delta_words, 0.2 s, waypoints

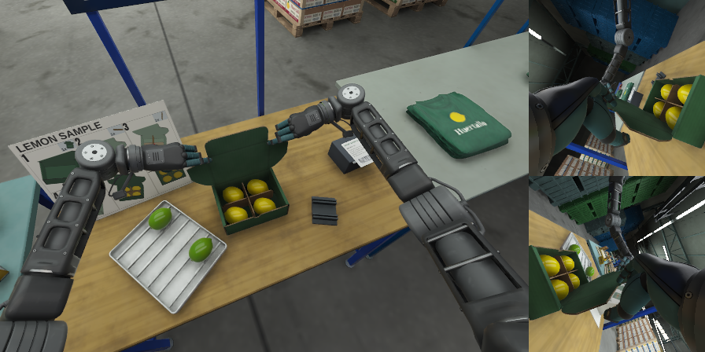R 42 521 473, -71 69 15, -58 -46 -67, 41, tips 15 8 125, 15 85 126, 6 43 75, -10 40 66. L -184 519 388, 47 72 51, -88 46 16, 41, tips 15 -8 124, 15 -85 125, 6 -44 74, -10 -40 66. Camera 727, 0 83 55, 100 0 0

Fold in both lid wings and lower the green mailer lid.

R left 1 open 1t500500500i500500500m500500500r500500500 L right 0 tipaway 0 open 1t500500500i500501500m500500500r500500499
